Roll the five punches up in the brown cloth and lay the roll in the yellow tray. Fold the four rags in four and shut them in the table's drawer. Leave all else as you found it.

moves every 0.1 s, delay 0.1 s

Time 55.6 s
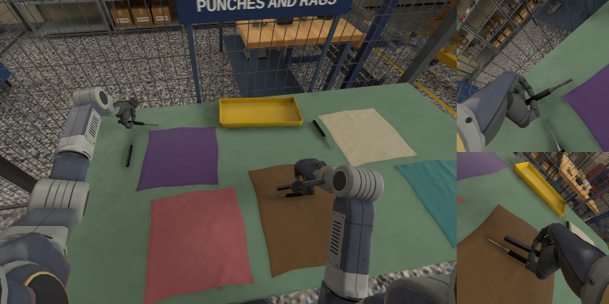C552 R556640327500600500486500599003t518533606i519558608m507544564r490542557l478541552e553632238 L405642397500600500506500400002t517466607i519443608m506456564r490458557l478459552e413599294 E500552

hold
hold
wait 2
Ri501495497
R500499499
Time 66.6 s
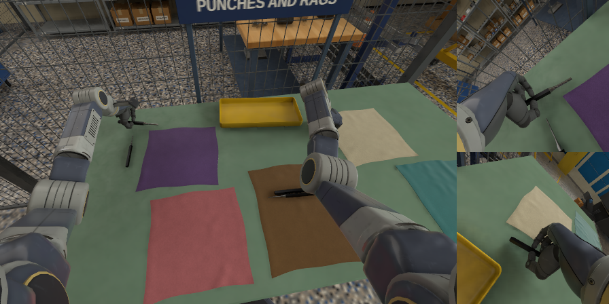C552 R593644393500600500598500521002t518534606i519558608m507545565r490542557l478541552e555595308 L405642397500600500506500400002t517466607i519443608m506456564r490458557l478459552e413599293 E500552

R500492498
hold
hold
hold
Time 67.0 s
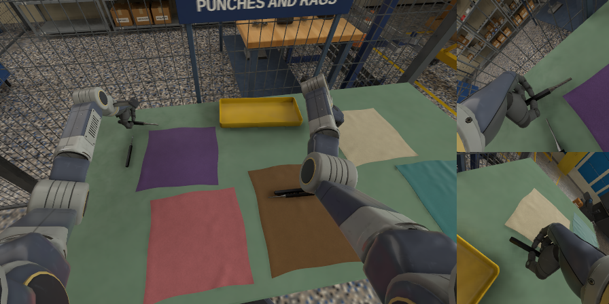C552 R593642393500600500598500521002t518535606i519558608m507545565r490542557l478541552e555595308 L405642397500600500506500400002t517466607i519443608m506456564r490458557l478459552e413599293 E500552

hold
R500493497
R499486495
R497482493
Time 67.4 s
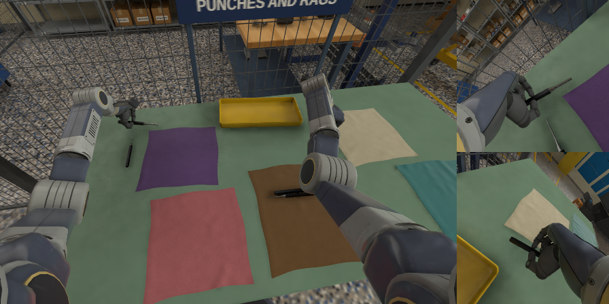C552 R593639392500600500598500521002t518535606i519558608m507545565r490542557l478541552e554595307 L405642397500600500506500400002t517466607i519443608m506456564r490458557l478459552e413599293 E500552

R495482491500499500500
R493485488500495500500e490511493
R492490484499491500500
R489495480499487500500
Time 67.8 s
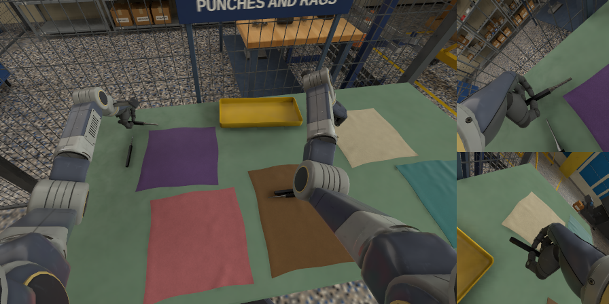C552 R589633386500600500595500530002t518535607i519558608m507545565r490542557l478541552e551601303 L405642397500600500506500400002t517466607i519443608m506456564r490458557l478459552e413599293 E500552

R487498478500485500500
R487499477500485500500
R487499477500485500500
R487499477500485500500
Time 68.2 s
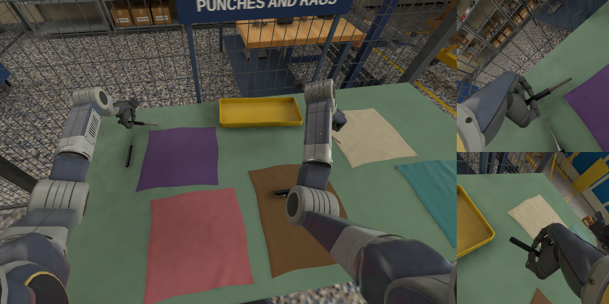C552 R584633378500600500587500549002t518535607i519558608m507545565r490542557l478541552e548613293 L405642397500600500506500400002t517466607i519443608m506456564r490458557l478459552e413599293 E500552

R486499477500485500500
R486498478500485500500
R487499477500485501500
R487499477500485501500
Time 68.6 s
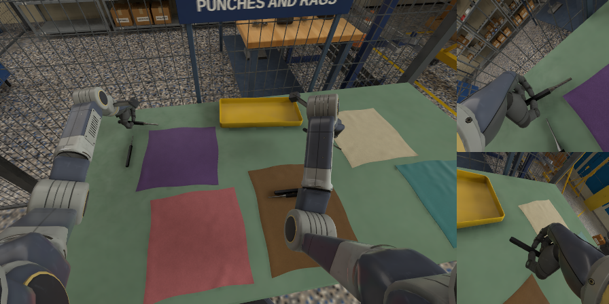C552 R577633367500600501572500570002t518535607i519558608m507545565r490542557l478541552e547620282 L405642397500600500506500400002t517466607i519443608m506456564r490458557l478459552e413599293 E500552

R487499478500485500500
R487499478499485500500
R487499477499485501500
R487499477500485501500
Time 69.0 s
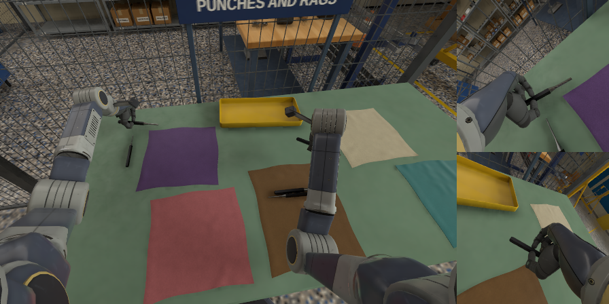C552 R571633358500600500554500584002t518535607i519558608m507545565r490542557l478541552e548625273 L405642397500600500506500400002t517466607i519443608m506456564r490458557l478459552e413599293 E500552

R487499477500485500500
R487499477500485500500
R486499478500485501500
R486499478500484501500
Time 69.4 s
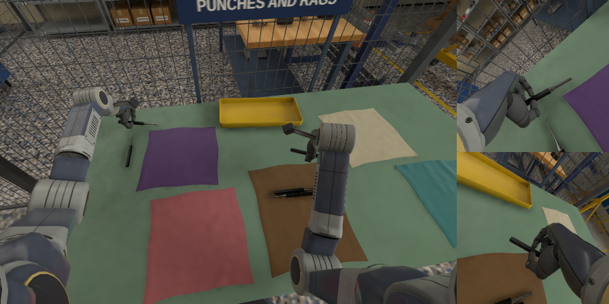C552 R565633348500600501533499594002t518535607i519558608m507545565r490542557l478541552e549629263 L405642397500600500506500400002t517466607i519443608m506456564r490458557l478459552e413599294 E500552

R487499477500485500500
R487499477499485500500
R487499477499485500500
R487499478500485501500
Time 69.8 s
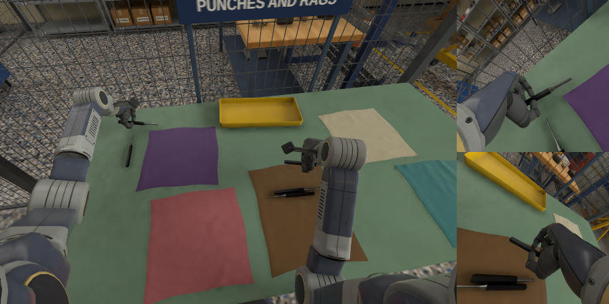C552 R559632339501600500510500599002t518535607i519558608m507545565r490542557l478541552e551631255 L405642397500600500506500400002t517466607i519443608m506456564r490458557l478459552e413599294 E500552

R487499478500485501500
R489500480500486500500
R490502482500488500500
R493508487500492501500
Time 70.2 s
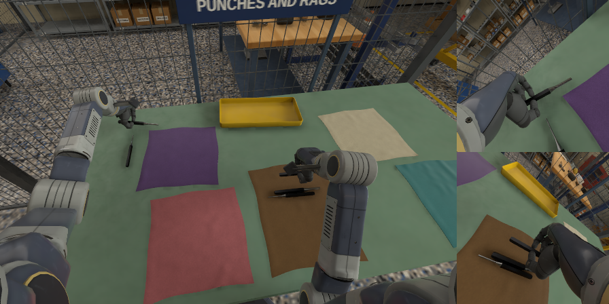C552 R554633331500600501492499600002t518535607i519558608m507545565r490542557l478541552e552632247 L405642397500600500506500400002t517466607i519443608m506456564r490458557l478459552e413599294 E500552

R496513493500496501500
R499515497
R500514498
R501508499
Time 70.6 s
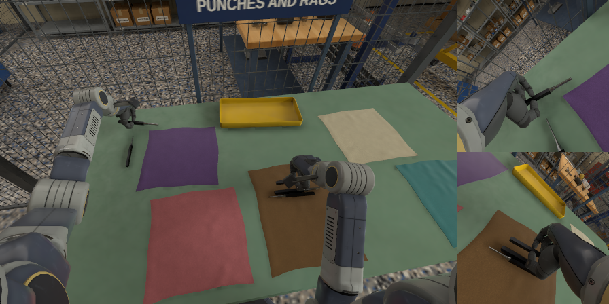C552 R553639330500600500488500599002t518535607i519558608m507545565r490542557l478541552e553632241 L405642397500600500506500400002t517466607i519443608m506456564r490458557l478459552e413599294 E500552

R501502499500500500500
hold
hold
R500503499
R500507499
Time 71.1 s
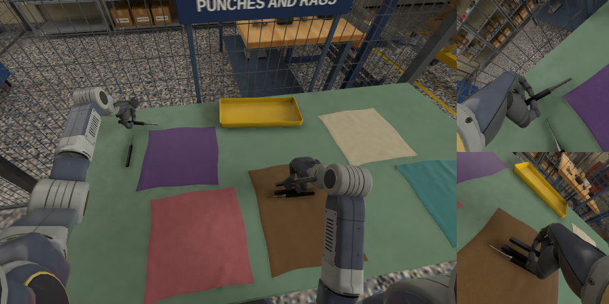C552 R553640330500600500488500599002t518535607i519558608m507545565r490542557l478541552e553632240 L405642397500600500506500400002t517466607i519443608m506456564r490458557l478459552e413599294 E500552

R501509498
R501509498
R501508499500501500500
R500507499
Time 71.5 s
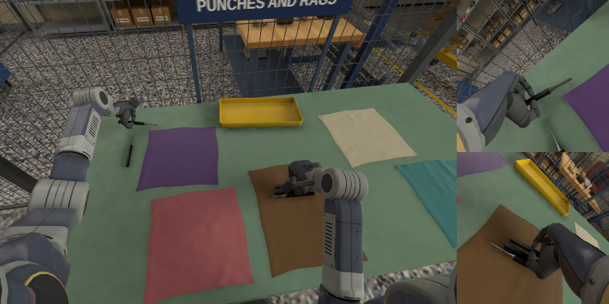C552 R553645330500600500489500599002t518535607i519558608m507545565r490542557l478541552e553632237 L405642397500600500506500400002t517466607i519443608m506456564r490458557l478459552e413599294 E500552

R500504499
hold
hold
Rt500503499i500497499
Rt500501500i500499500
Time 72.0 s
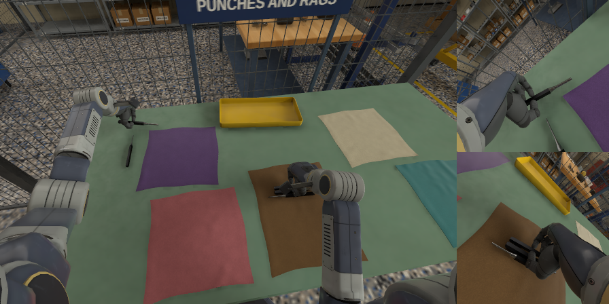C552 R553646330500600500489500599002t518535607i519558608m507545565r490542557l478541552e553632236 L405642397500600500506500400002t517466607i519443608m506456564r490458557l478459552e413599294 E500552

Rt500499500i500501500
Rt500497500i500502499
Rt500496500i500504500
R501500499t500494500i499507500m500500501r500500501l500500501
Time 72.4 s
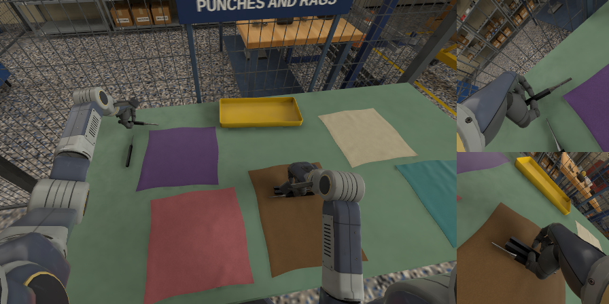C552 R553646330500600500489500599006t518531607i518561608m507545565r490542557l478541552e553632236 L405642397500600500506500400002t517466607i519443608m506456564r490458557l478459552e413599294 E500552

Rt499495500i499507500m500499505r500500502l500500503
Rm500499507r500498506
Rm500499507r500499505l501498505
Rr500500504l501498503
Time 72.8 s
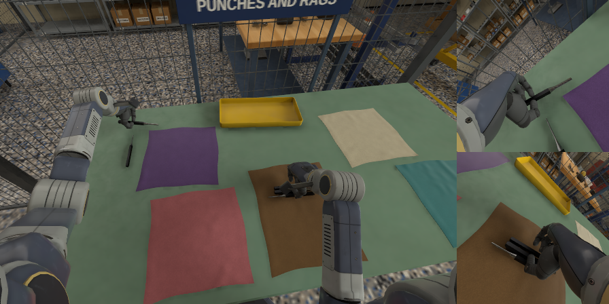C552 R553646330500600500489500599013t517527607i517566607m507543572r490540562l478541556e553632236 L405642397500600500506500400002t517466607i519443608m506456564r490458557l478459552e413599294 E500552

Rr500500502l500500502
Rm500500501r500500502l500500502
hold
Rr500500502
hold
R500498499
R501488499
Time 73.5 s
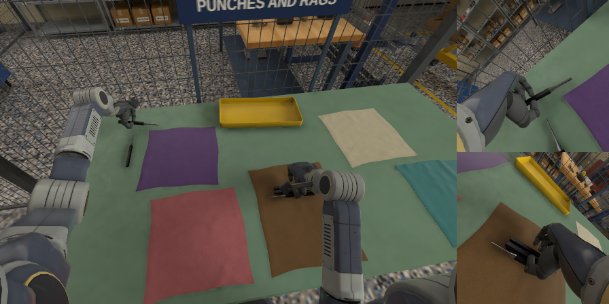C552 R553646330500600500489500599013t517527607i517567607m507543574r490541566l478539559e553632236 L405642397500600500506500400002t517466607i519443608m506456564r490458557l478459552e413599294 E500552

R502477499
R507468500
R514465502
R528473505
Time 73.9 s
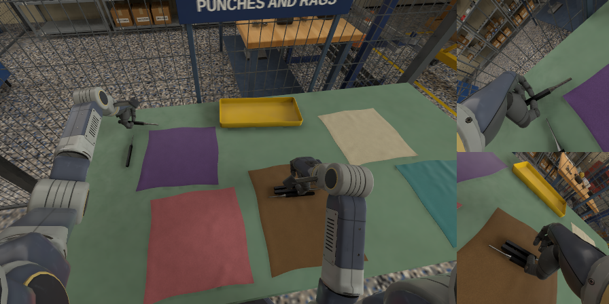C552 R555635330500600500489500599013t517527607i517567607m507543574r490541566l478539559e552632247 L405642397500600500506500400002t517466607i519443608m506456564r490458557l478459552e413599294 E500552

R541484508
R547490509
R549492509
R549493508
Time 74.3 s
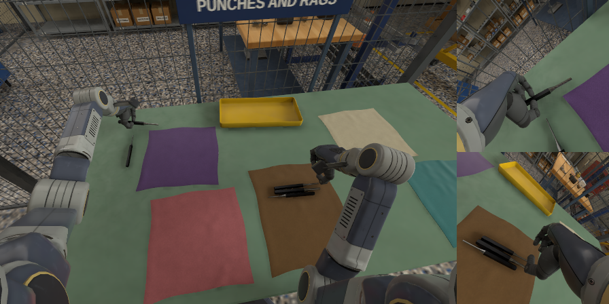C552 R575628334500600500489500599013t517527607i517567607m507543574r490541566l478539559e553630261 L405642397500600500506500400002t517466607i519443608m506456564r490458557l478459552e413599294 E500552

R548493508
R548493509
R548493509
R548493509
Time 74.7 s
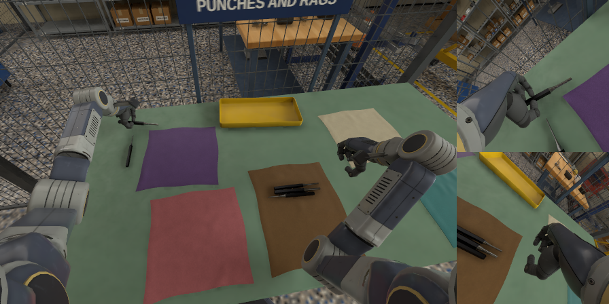C552 R596625338499600500489500599013t517527607i517567607m507543574r490541566l478539559e561624275 L405642397500600500506500400002t517466607i519443608m506456564r490458557l478459552e413599294 E500552

R548493508
R546493508
R542493508
R535494506e519483516
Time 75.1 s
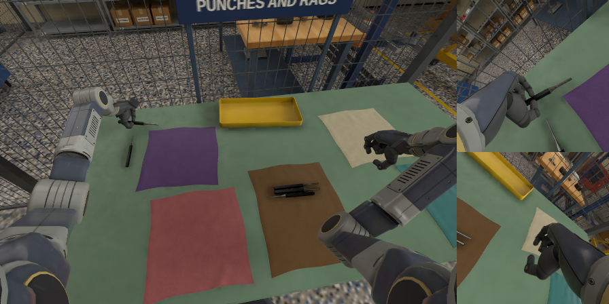C552 R614623342499600500489500599013t517527607i517567607m507543574r490541566l478539559e572617284 L405642397500600500506500400002t517466607i519443608m506456564r490458557l478459552e413599294 E500552

R526495504
R514497502
hold
hold
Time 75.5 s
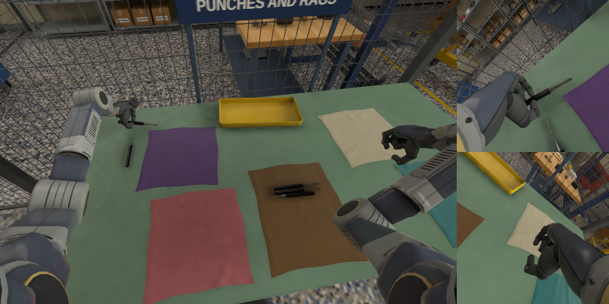C552 R623621344500600500489500599013t517527607i517567607m507543574r490541566l478539559e576613288 L404642397500600500506500400002t517466607i519443608m506456564r490458557l478459552e413599293 E500552

hold
hold
hold
hold
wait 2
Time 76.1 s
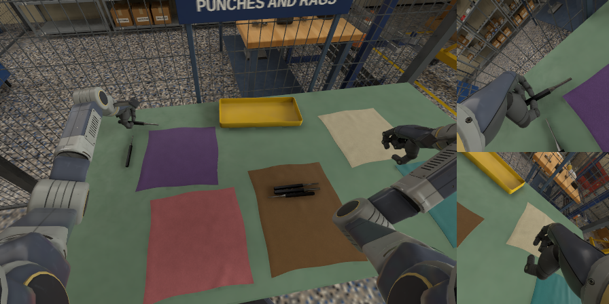C552 R623621344500600500489500599013t517527607i517567607m507543574r490541566l478539559e576613287 L405642397500600500506500400002t517466607i519443608m506456564r490458557l478459552e413599294 E500552

R500497500501500499500
R502494503502500499500e504499499
R503490505503500498500e509498497
R505486507503500497500e512498496
R505483508504500496500e514497495
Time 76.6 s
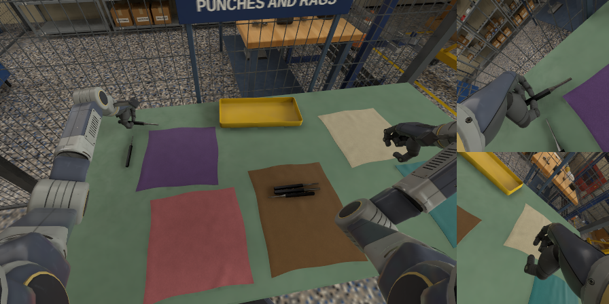C552 R624617347503600503489497599013t517527607i517567607m507543574r490541566l478539559e579613286 L405642397500600500506500400002t517466607i519443608m506456564r490458557l478459552e413599294 E500552

R505482509504500496500e517497494
R504481510505499496500e519496492
R503482511505499496500e521496489
R501484510504499496500e522495487
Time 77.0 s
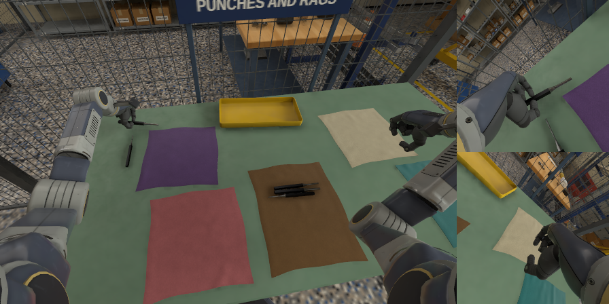C552 R626609352510599510488491599013t517527607i517567607m507543574r490541566l478539559e587611282 L405642397500600500506500400002t517466607i519443608m506456564r490458557l478459552e413599294 E500552

R499487508503499497500e523495485
R497491507502499498500e523494484
R496496504501499500500e522494482
R495501502500499501500e522493480
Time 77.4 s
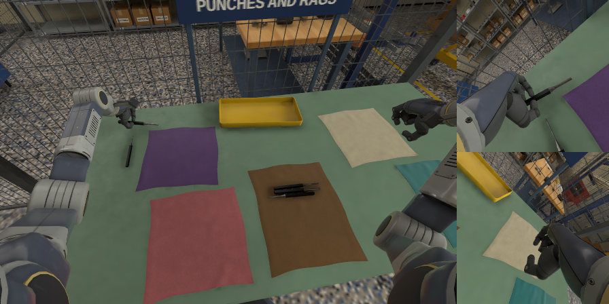C552 R625606356512598512486490598013t517527607i517567607m507543574r490541566l478539559e597609275 L405642397500600500506500400002t517466607i519443608m506456564r490458557l478459552e413599294 E500552

R494506500499499502500e521493479
R494511497498499503500e518494479
R494514494497500503500e516494479
R495516493496501504500e515493480
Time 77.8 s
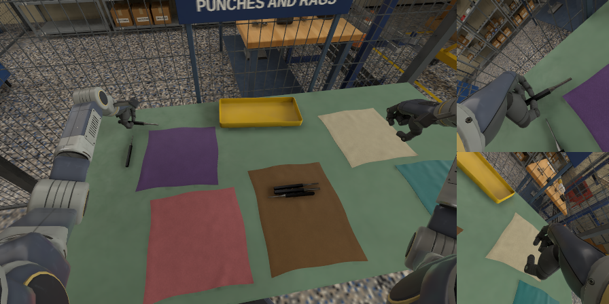C552 R623609355510599510485492599013t517527607i517567607m507543574r490541566l478539559e605606266 L404642397500600500506500400002t517466607i519443608m506456564r490458557l478459552e413599294 E500552

R495517492496501505500e513493482
R495517490496501504500e510495483
R496515490497501504500e508495486
R497513491497501504500e506496489
